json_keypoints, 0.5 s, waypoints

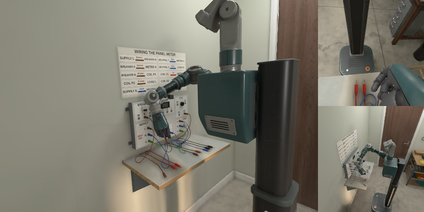R 396 4 183, 16 -46 -88, -81 45 -38, 11, tips 17 28 107, 17 66 108, 6 44 74, -10 40 66, -22 40 59. Base. Camera -235 580 474, 76 -63 -15, -64 -76 -6
{"arm": {"points": [376.9, 59.0, 287.7, 408.2, -2.9, 188.5, 382.9, 11.4, 176.5], "thumb": [17.1, 28.3, 106.8], "index": [17.3, 65.8, 108.1], "middle": [5.8, 43.6, 74.4], "ring": [-9.9, 40.2, 66.4], "little": [-21.6, 39.6, 59.2]}, "base": [0.0, 0.0, 0.000]}

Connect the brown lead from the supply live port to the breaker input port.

{"arm": {"points": [384.6, 98.1, 237.8, 372.9, 34.3, 135.6, 357.8, 60.1, 126.0], "thumb": [17.6, 28.3, 106.6], "index": [17.0, 65.6, 108.0], "middle": [5.8, 43.7, 74.9], "ring": [-10.0, 40.2, 66.4], "little": [-21.4, 39.5, 58.4]}, "base": [0.0, 0.1, 0.000]}
